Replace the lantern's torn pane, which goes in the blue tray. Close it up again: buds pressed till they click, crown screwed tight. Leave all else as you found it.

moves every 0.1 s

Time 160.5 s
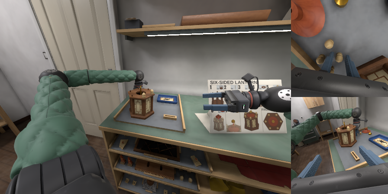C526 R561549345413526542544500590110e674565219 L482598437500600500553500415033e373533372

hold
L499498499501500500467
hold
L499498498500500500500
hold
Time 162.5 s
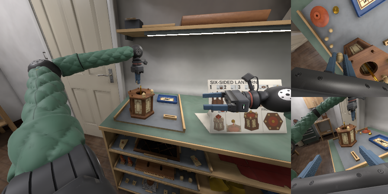C526 R561549345413526542544500590110e674565219 L481553427500600500553500415019e371521367

L493474449
L492489443
L492500442e490540503
L492509440
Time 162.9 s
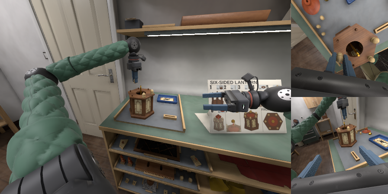C526 R561549345413526542544500590110e674565219 L478547405501600501553501415019e365533366

L493512445
L496509462
L498506480
L499503490
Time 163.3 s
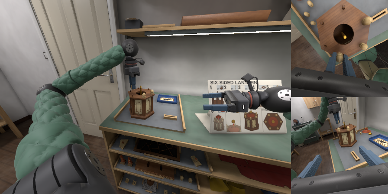C526 R561549345413526542544500590110e675565219 L476551390500600500553500415019e366552369

L503503491500501501500e496482495
L506502490500502501500e486446481
L502501491e478421465
L493502492500499499500e477425457
